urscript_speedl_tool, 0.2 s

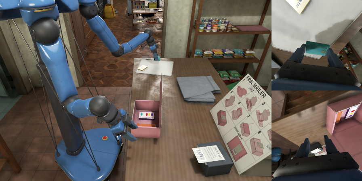R -25 626 587, 54 82 16, 8 -24 97, 50. L 167 700 1547, 34 94 0, 2 0 100, 74. Base. Camera 1571, -1 56 83, 100 2 0

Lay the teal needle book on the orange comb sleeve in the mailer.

speedl(in_tool([0.000, 0.000, 0.000, 0.00, 0.00, 0.00]), a=5) # right
rq_move(119) # right
speedl(in_tool([0.001, -0.184, -0.104, 0.00, 0.00, 0.00]), a=5) # left
rq_move(60) # left
set_base([0.000, 0.000, 0.00])
